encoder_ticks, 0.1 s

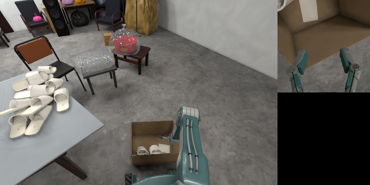R joints 22 95 83 -8 -20 -88, 475 -171 398, 37 -9 -93, 89 -25 38, 49. Base. Head -6 46. Camera 23 145 1484, 69 -7 -72, -10 -100 0
2297,3128,2989,1952,1820,1049,49,0,0,2048,1984,2568

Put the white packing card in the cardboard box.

2270,3046,3099,1985,1750,1042,49,0,0,2048,1984,2568
